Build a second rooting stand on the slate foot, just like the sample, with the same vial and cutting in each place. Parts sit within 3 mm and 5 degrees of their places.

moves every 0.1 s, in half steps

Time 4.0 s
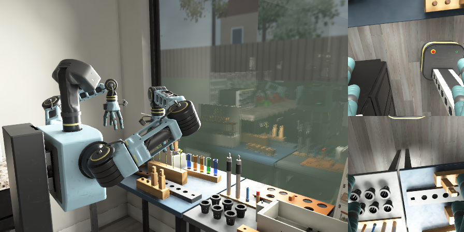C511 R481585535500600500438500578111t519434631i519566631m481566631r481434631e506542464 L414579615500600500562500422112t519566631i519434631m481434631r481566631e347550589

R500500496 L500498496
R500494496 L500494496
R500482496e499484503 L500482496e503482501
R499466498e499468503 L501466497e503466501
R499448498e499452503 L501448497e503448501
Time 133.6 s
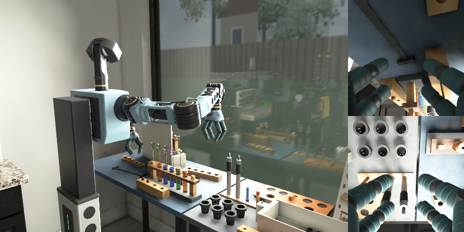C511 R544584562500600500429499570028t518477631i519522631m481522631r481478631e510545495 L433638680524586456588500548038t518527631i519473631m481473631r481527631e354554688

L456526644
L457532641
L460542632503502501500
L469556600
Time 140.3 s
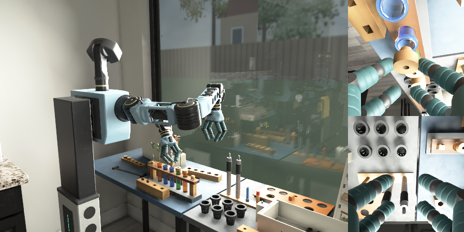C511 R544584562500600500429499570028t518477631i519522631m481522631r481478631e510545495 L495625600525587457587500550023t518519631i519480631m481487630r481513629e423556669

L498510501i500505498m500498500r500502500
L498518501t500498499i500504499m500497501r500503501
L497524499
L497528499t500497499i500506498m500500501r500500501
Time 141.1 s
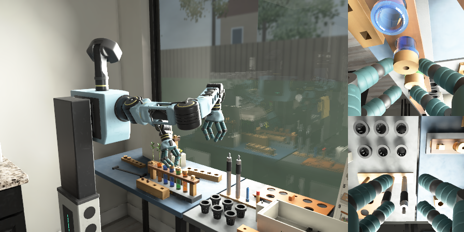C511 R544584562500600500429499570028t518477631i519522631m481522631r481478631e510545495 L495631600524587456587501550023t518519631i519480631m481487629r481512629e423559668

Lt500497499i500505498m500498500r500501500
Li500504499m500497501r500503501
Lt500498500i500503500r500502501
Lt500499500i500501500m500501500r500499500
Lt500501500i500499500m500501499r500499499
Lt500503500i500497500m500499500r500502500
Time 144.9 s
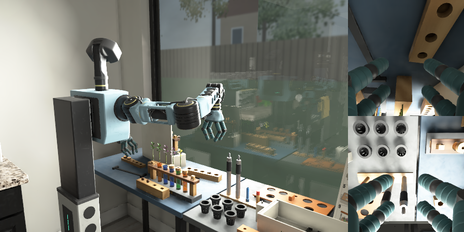C511 R544584562500600500429500570028t518477631i519522631m481522631r481478631e510545495 L423645700541586470559501581039t518528631i519472632m481473631r481528631e346553685

L461530636503486501500
L468532615503488501500
L475532587503490501500
L484524553
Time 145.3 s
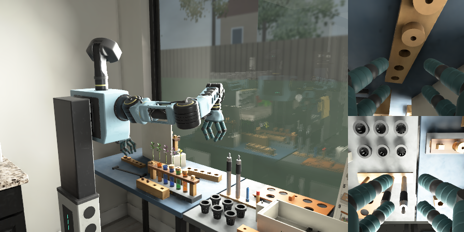C511 R544584562500600500429500570028t518477631i519522631m481522631r481478631e510545495 L418650718543586472554501584039t518528631i519472632m481473631r481528631e353557687

L492514524
hold
hold
hold
hold
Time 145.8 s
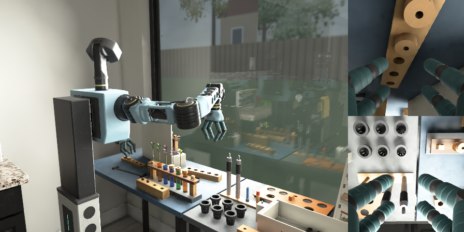C511 R544584562500600500429500570028t518477631i519522631m481522631r481478631e510545495 L418651720543586473553500585039t518528631i519472632m481473631r481528631e355559687

L499512498
L499524498
L499536498
L499540498
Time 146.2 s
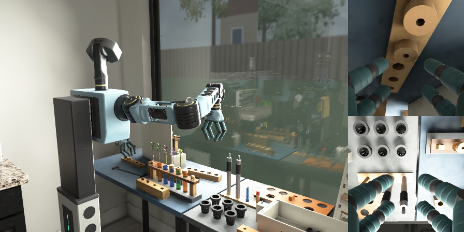C511 R544584562500600500429500570028t518477631i519522631m481522631r481478631e510545495 L418655720543586473553500585039t518528631i519472632m481473631r481528631e356561687

L499530498
hold
hold
Lt500495500i500506500m500505500r500495500
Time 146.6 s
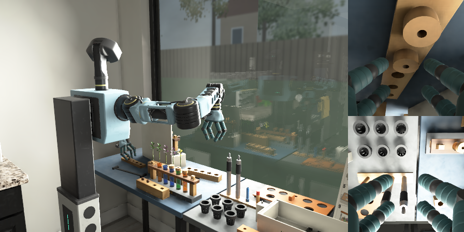C511 R544584562500600500429500570028t518477631i519522631m481522631r481478631e510545495 L418658720543587473553500585039t518528631i519473632m481473631r481527631e358563687

hold
Lt500495500i500506500m500505500r500495500
Lt500495500i500505500m500505500r500495500
Lt500498500i500502499m500502500r500498500
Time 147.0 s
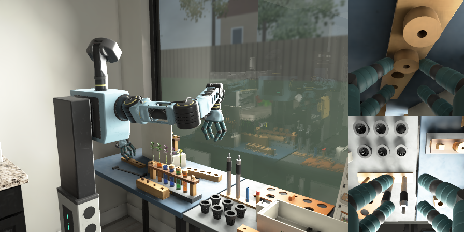C511 R544584562500600500429500570028t518477631i519522631m481522631r481478631e510545495 L418658720542587474553500585026t518522631i519479632m481478631r481522631e358563687

Lt500496499i500507498m500506499r500494499
Lt500495499i500510497m500508498r500492498
hold
Lt500494498m500506498r500494498
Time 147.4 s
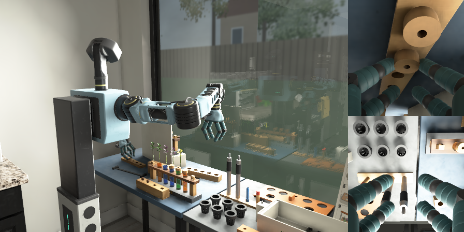C511 R544584562500600500429500570028t518477631i519522631m481522631r481478631e510545495 L418658720542587474553500585023t518520631i519481631m481485630r481515630e358563687

Li500509498
Li500508498
hold
hold
L499482498
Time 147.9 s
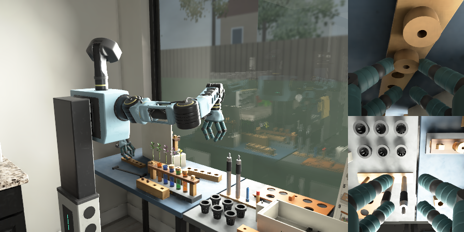C511 R544584562500600500429500570028t518477631i519522631m481522631r481478631e510545495 L418658720542587474553500585022t518520631i519481631m481488629r481512628e358563687

L500464496
L504452473
L511450446500502500500
L519454410500504500500
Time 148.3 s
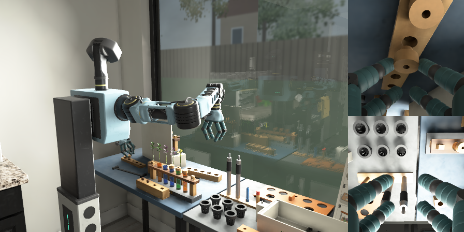C511 R544584562500600500429500570028t518477631i519522631m481522631r481478631e510545495 L418653718542587474553500585022t518520631i519481631m481488629r481512628e354559687

L525456382500506500500
L529458363499508498500
L532460356499508498500
L533460354497508499500
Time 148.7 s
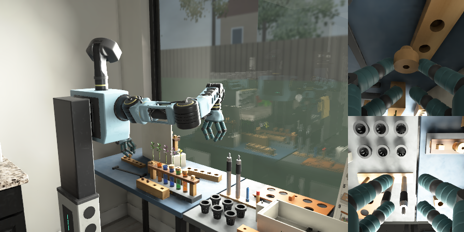C511 R544584562500600500429500570028t518477631i519522631m481522631r481478631e510545495 L423646698541587473556499583022t518520631i519481631m481488629r481512628e345553684

L533460354497508499500
L533460354497508499500e488488496
L536460354e501490502
L539460357499508498500e518488510
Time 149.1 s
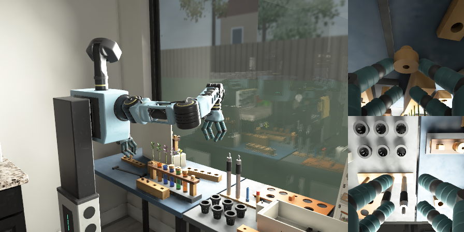C511 R544584562500600500429500570028t518477631i519522631m481522631r481478631e510545495 L428640675540587471559500581022t518520631i519481631m481488629r481512628e342551683

L549460360
L559458365497508499500
L572458371497508499500
L583458381497508499500
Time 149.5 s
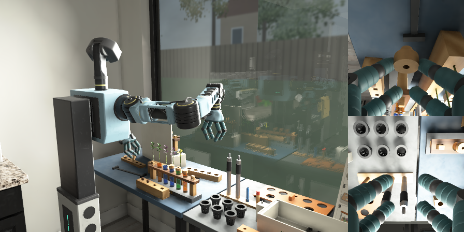C511 R544584562500600500429500570028t518477631i519522631m481522631r481478631e510545495 L436634657539587470561500579022t518520631i519481631m481488629r481512628e350550686

L594460386499508498500e634498529
L602460395499506498500e643496521
L607460399499506498500e650496509
L612460403499506498500e652494496
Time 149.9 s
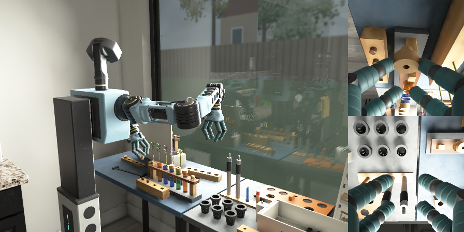C511 R544584562500600500429500570028t518477631i519522631m481522631r481478631e510545495 L453628637538587468565500576022t518520631i519481631m481488629r481512628e372550691

L612460403499506498500
L613460405499506498500
L611460406499506498500
L609468410499506498500e630500448
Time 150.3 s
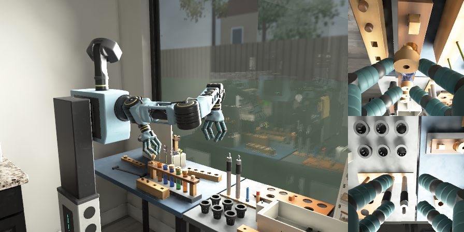C511 R544584562500600500429500570028t518477631i519522631m481522631r481478631e510545495 L471622622536587466568500574022t518520631i519481631m481488629r481512628e395550687

L600482415499506498500e617506442
L578512436499506498500e590518448
L550536459e560530460
L523538481e529522479
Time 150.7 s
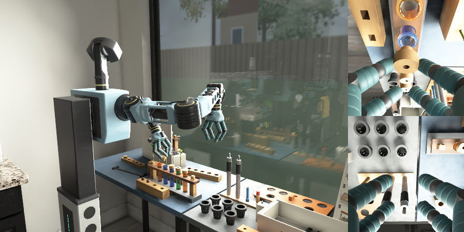C511 R545585562500600500429499570028t518477631i519522631m481522631r481478631e510544495 L485622610535587465570501571022t518519631i519481631m481488629r481512628e411551679

Le512516490
hold
hold
hold
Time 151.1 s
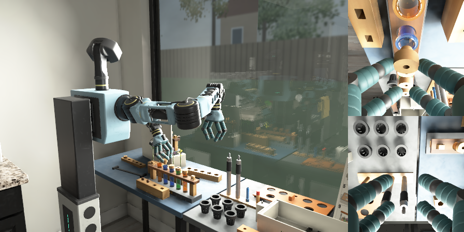C511 R544584562500600500429500570028t518477631i519522631m481522631r481478631e510545495 L487625610535587465570500571022t518519631i519481631m481488629r481512628e413553678

hold
L498500501
L498500501
L498502501498500501500
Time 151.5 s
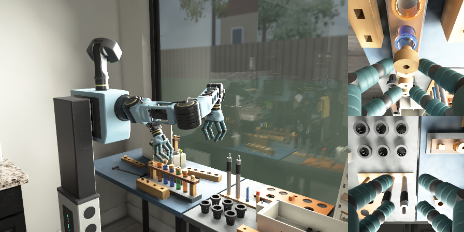C511 R544584562500600500429499570028t518477631i519522631m481522631r481478631e510545495 L487625610535587465570500571022t518519631i519481631m481488629r481512628e413553678

L498506501497500502500
L498514501
L498522501
L497528499
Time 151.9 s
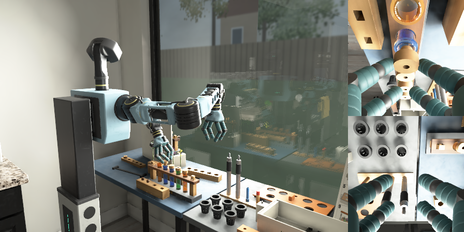C511 R544584562500600500429499570028t518477631i519522631m481522631r481478631e510545495 L487627610535586463570502571022t518520631i519481631m481488629r481512628e413555677

L497526499
L496518500
L496510500
hold
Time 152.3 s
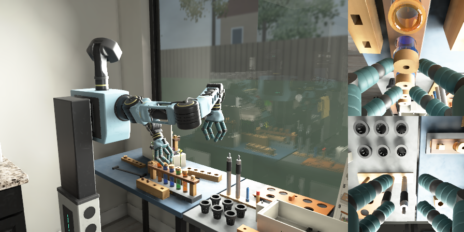C511 R544584562500600500429499570028t518477631i519522631m481522631r481478631e510545495 L487630610535586463570502571022t518519630i519481631m481488629r481512628e413557677

Lt500496499i500510497r500501500
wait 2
Lt500497500i500505499r500499500
Lt500499500i500499500r500499500
Lt500502500i500497500m500498500r500502500
Lt500504500i500496500m500495501r500505501
